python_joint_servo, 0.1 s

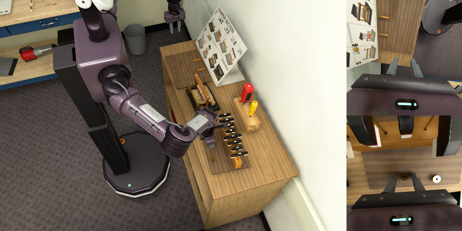R joints 88 61 -124 104 -46 -17 -48, 451 -310 30, 20 -2 -98, -7 -100 0, 42. L joints 130 61 -130 108 -81 16 -135, 448 333 260, 0 0 -100, -100 -6 0, 33. Torso joints 839. Base. Camera 149 -869 1229, 11 54 -83, 96 -26 -4
right.servo_j([1.533, 1.066, -2.160, 1.814, -0.811, -0.303, -0.836])
right.gripper.move(0.042)
left.servo_j([2.274, 1.072, -2.272, 1.892, -1.411, 0.276, -2.351])
left.gripper.move(0.033)
torso.move(0.839)
base.move(0.000, 0.000, 0.000)

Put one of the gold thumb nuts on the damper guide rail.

right.servo_j([1.520, 1.054, -2.161, 1.798, -0.798, -0.301, -0.840])
right.gripper.move(0.002)
left.servo_j([2.276, 1.074, -2.272, 1.894, -1.411, 0.276, -2.351])
